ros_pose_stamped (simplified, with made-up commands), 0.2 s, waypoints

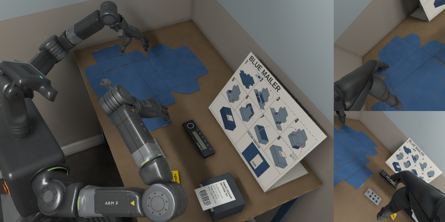R 413 -142 1056, 0 0 -100, 100 0 0, 96, tips 15 -12 123, 21 106 124, 4 106 125, -13 107 122, -28 104 102. L 604 264 984, -12 3 -99, -97 23 12, 96, tips 15 12 123, 21 -106 124, 4 -106 125, -13 -107 122, -28 -104 102. Base. Camera 81 -716 1941, 36 51 -78, 81 -58 0
right_pose: {position: {x: 0.4129, y: -0.1419, z: 1.0556}, orientation: {x: -0.707, y: -0.707, z: 0.000, w: 0.001}}
right_gripper: {position: 0.0960}
right_thumb: {thumb_x: 0.0150, thumb_y: -0.0120, thumb_z: 0.1231}
right_index: {index_x: 0.0211, index_y: 0.1056, index_z: 0.1242}
right_middle: {middle_x: 0.0040, middle_y: 0.1063, middle_z: 0.1253}
right_ring: {ring_x: -0.0125, ring_y: 0.1067, ring_z: 0.1216}
right_little: {little_x: -0.0281, little_y: 0.1044, little_z: 0.1022}
left_pose: {position: {x: 0.6037, y: 0.2642, z: 0.9844}, orientation: {x: 0.621, y: -0.782, z: -0.049, w: 0.037}}
left_gripper: {position: 0.0960}
left_thumb: {thumb_x: 0.0151, thumb_y: 0.0120, thumb_z: 0.1231}
left_index: {index_x: 0.0211, index_y: -0.1057, index_z: 0.1242}
left_middle: {middle_x: 0.0040, middle_y: -0.1062, middle_z: 0.1253}
left_ring: {ring_x: -0.0125, ring_y: -0.1069, ring_z: 0.1215}
left_little: {little_x: -0.0281, little_y: -0.1044, little_z: 0.1022}
base: {forward: 0.0000, left: 0.0000, turn_left: 0.000}

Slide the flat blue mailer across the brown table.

right_pose: {position: {x: 0.4134, y: -0.1400, z: 1.0556}, orientation: {x: -0.707, y: -0.707, z: 0.000, w: 0.001}}
right_thumb: {thumb_x: 0.0149, thumb_y: -0.0120, thumb_z: 0.1231}
left_pose: {position: {x: 0.6042, y: 0.2658, z: 0.9835}, orientation: {x: 0.620, y: -0.782, z: -0.048, w: 0.037}}
base: {forward: -0.0019, left: 0.0062, turn_left: 0.004}
